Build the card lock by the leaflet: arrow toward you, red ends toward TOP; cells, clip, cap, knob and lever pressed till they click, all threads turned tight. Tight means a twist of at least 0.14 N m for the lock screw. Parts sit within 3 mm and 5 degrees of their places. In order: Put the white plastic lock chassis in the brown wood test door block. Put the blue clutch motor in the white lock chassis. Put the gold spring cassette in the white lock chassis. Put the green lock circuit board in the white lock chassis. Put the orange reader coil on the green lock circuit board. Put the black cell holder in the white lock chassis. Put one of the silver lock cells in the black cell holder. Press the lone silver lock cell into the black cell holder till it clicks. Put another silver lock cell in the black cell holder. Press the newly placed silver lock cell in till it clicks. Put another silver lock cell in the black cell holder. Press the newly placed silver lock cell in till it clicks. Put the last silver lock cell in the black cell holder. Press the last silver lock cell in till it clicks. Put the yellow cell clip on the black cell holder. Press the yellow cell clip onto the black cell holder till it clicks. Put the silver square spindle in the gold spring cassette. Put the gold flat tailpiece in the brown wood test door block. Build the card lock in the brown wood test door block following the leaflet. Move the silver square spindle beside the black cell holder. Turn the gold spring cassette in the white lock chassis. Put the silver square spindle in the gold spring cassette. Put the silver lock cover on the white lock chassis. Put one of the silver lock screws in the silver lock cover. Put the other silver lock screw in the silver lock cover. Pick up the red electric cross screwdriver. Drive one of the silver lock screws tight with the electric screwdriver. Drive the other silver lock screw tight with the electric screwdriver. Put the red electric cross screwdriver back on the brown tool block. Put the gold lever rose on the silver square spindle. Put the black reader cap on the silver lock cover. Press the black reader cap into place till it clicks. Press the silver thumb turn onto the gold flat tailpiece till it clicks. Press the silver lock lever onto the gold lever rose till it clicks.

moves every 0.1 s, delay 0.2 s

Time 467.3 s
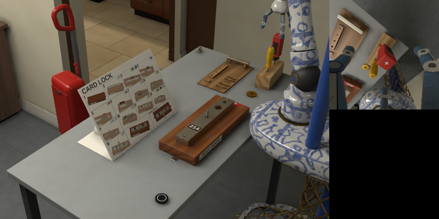C534 R631726748501600501587499451142t500421647i569540647m431540647e621647668

Rt500501500i500500499m500499500
R499493499t500513500i495497500m506496500
R498485498t500514500i490494500m510494500
R493482490500497500500t500511500i490494500m510495500
R486485480500492500500t500507500i491495500m509495500
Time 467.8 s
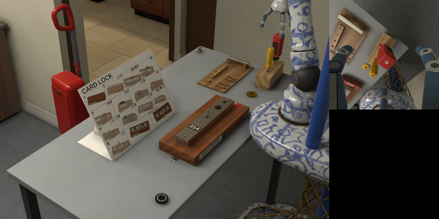C534 R631724748501600501587499451132t500428647i565538647m435537647e621646667

R479489471499485500500t500505500i491495500m509495500
R475492466499480500500t500505500i490495500m509495500
R474496465499476500500t500505500i491495500m509495500
R474498465499473500500t500506500i491494500m509495500
R475500466499472500500t500507500i490494500m509494500
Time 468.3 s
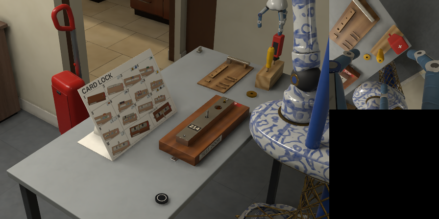C534 R620718734501600501597499477104t500437647i550529647m449530647e622640653

R476501467499471500500t500508500i490494500m509494500
R477504468499471501500t500508500i490494496m510494497
R478508469499472501500t500508500i490494491m510494492
R479515471499472500500t500508500i492495491m510494489
R479522473499472500500t500509497i496498494m504498494
